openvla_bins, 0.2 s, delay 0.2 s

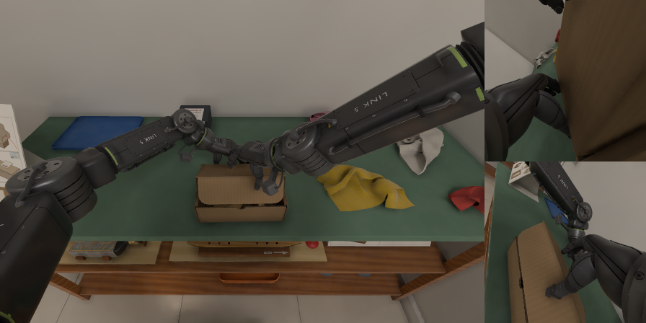R 5 29 520, -15 58 80, -71 -63 32, 70, tips 15 -4 104, 20 79 105, 5 79 106, -8 34 55, -18 33 50. L -34 19 679, 18 68 71, -98 16 9, 81, tips 13 11 103, 17 -88 105, 3 -89 105, -10 -90 102, -24 -87 86. Base. Head 0 46. Camera 547, 0 -70 -72

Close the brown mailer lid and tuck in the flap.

128 134 133 128 128 128 180 128 130 128 128 128 128 128 128 128 128 128 128 128 128 128 128 128 128 128 128 128 255 128 128 128 128 127 127 128 128 128 128 128 128 128 128 128 128 128 128 128 128
